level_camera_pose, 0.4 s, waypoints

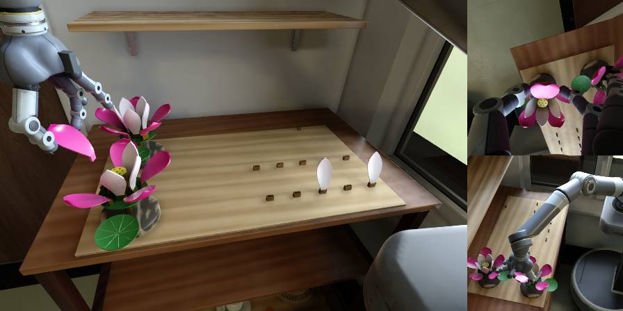R -323 248 428, -7 100 3, 12 -3 99, 54, tips 0 -40 176, 30 117 164, 0 37 178, -30 116 164. Camera 488, 1 57 82, 100 -2 0
R419562357493600503512497599054t500500500i500500500m500500500r500500500

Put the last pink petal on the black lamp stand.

R419577357495600504512497599052t500501500i500502498m500499500r500506495
